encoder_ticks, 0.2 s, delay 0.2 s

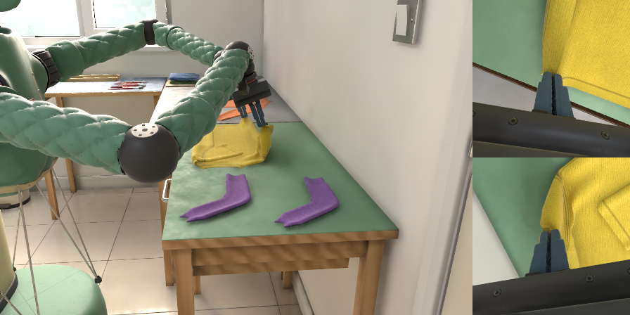R joints 83 31 -71 102 68 -98 154, 836 -57 886, 33 0 -94, -94 -1 -33, 2. L joints 110 50 -113 109 83 -69 -30, 813 256 831, 33 0 -94, -94 -1 -33, 2. Torso joints 455. Base. Camera 670 -1247 1220, 7 93 -35, 100 -8 0
2989,2405,1238,3206,2821,936,3803,2,3302,2622,766,3289,2987,1263,1710,2,455,0,0,2048

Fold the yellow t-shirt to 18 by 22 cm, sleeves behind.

2978,2445,1225,3333,2735,956,3879,6,3312,2654,747,3363,2849,1310,1801,5,453,0,0,2048
